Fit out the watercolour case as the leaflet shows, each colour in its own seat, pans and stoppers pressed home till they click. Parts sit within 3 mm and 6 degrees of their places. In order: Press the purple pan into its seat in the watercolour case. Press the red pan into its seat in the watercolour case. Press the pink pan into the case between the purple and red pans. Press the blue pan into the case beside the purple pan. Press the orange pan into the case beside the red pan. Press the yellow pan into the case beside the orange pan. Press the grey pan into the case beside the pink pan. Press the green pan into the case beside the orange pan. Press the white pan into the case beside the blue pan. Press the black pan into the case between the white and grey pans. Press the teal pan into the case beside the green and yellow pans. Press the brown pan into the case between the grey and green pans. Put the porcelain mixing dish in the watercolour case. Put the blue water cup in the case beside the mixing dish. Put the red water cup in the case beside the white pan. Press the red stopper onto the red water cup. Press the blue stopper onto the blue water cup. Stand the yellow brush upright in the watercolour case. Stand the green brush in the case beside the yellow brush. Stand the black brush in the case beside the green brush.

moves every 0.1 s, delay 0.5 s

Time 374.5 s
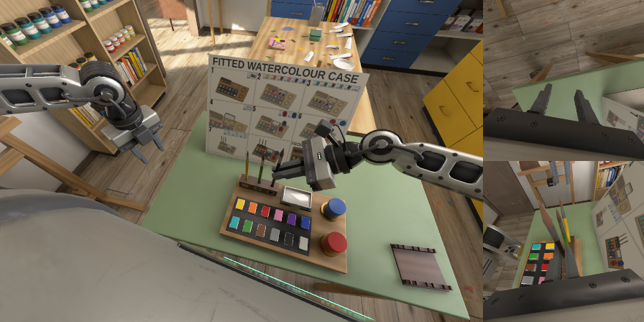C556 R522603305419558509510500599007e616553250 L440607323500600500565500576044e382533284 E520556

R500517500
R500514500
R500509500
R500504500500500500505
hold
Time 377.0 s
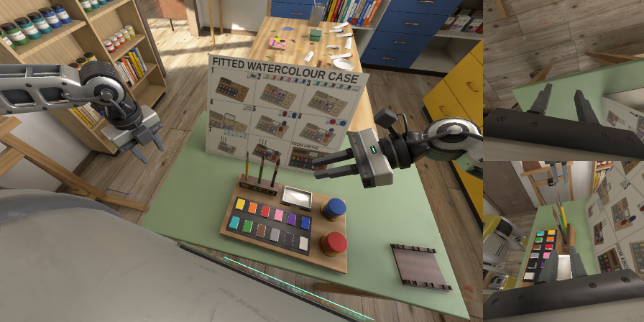C556 R544594303419557509510500599022e623548236 L440607323500600500565500576044e382533284 E520556

hold
hold
hold
hold
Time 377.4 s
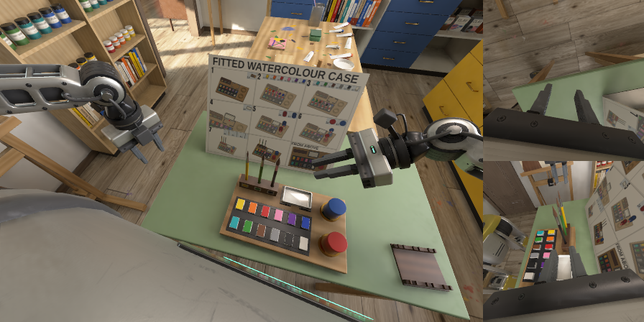C556 R544594303419557509510500599022e623548236 L440607323500600500565500576044e382533284 E520556

hold
hold
hold
hold
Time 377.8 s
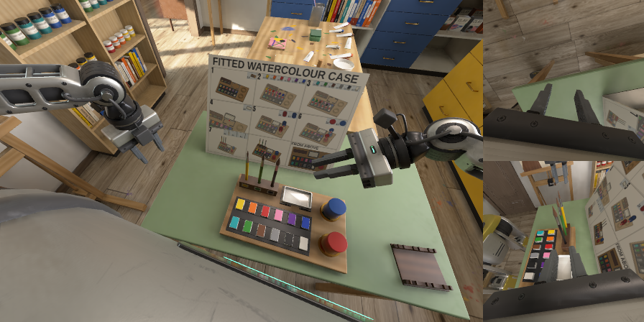C556 R544594303419557509510500599022e623548236 L440607323500600500565500576044e382533284 E520556

done
